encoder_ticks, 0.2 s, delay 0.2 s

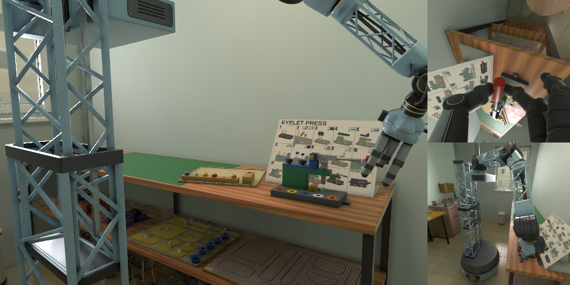R joints 39 88 -30 57 72 71 78, 642 -534 161, 32 46 -83, -91 -11 -41, 13, tips 0 -20 175, 30 94 177, 0 17 177, -30 95 176. Torso joints 892. Base. Camera -396 -732 332, 76 64 -12, 65 -76 -1
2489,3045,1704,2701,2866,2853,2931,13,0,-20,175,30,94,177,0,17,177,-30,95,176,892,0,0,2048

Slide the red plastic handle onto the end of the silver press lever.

2486,3045,1708,2711,2870,2842,2922,0,0,9,160,30,94,177,0,-28,150,-30,95,176,892,0,0,2048
